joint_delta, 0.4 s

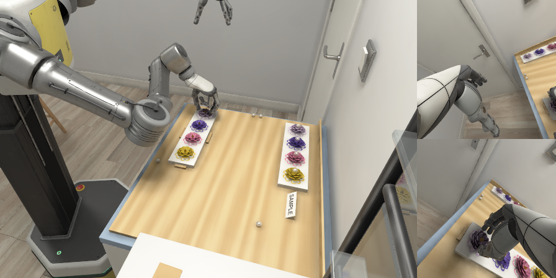R joints 57 22 -72 106 24 -106 105, 604 10 63, 0 0 -100, 93 -36 0, 36, tips 14 24 134, 26 77 136, 7 76 135, -11 43 70. L joints 74 62 -53 123 63 -91 73, 643 191 336, 0 0 -100, -100 0 0, 104, tips 9 10 133, 25 -112 135, 6 -113 135, -11 -113 131. Torso joints 739. Base. Camera 524 -952 702, 8 77 -64, 100 -9 1

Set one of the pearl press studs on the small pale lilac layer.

R500500500500500500500505t500498500i500503499m500504500r500500501 B500500500
